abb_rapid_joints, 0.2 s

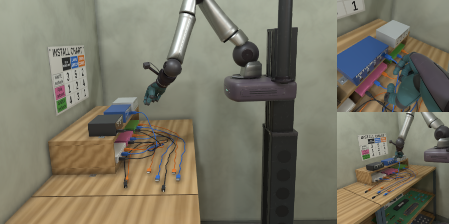R joints 3 39 24 121 80 -51 7, 527 23 210, 47 12 -88, 25 -97 0, 11, tips 18 28 107, 17 66 108, 6 43 74, -10 40 66, -21 39 60. Torso joints 848. Base. Camera 341 1432 496, 5 -97 -22, -100 -4 -5
MoveAbsJ [3.0,38.7,23.8,120.9,79.7,-51.4,7.0], vmax, fine, tool0;
g_MoveTo 11.4;
Set_thumb [17.7,28.1,106.6];
Set_index [17.4,65.8,107.8];
Set_middle [6.4,43.2,74.0];
Set_ring [-9.8,40.1,65.8];
Set_little [-21.5,39.0,59.6];
Set_torso [848.0];
Set_base [0.0,0.0,0.0];

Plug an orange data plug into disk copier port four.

MoveAbsJ [1.0,38.9,25.0,123.8,69.9,-48.6,8.7], vmax, fine, tool0;
g_MoveTo 11.9;
Set_thumb [17.7,27.6,105.8];
Set_index [17.7,66.3,107.4];
Set_middle [6.4,43.3,74.1];
Set_ring [-9.8,39.9,65.8];
Set_little [-21.5,39.1,59.7];
Set_base [0.1,0.0,0.0];
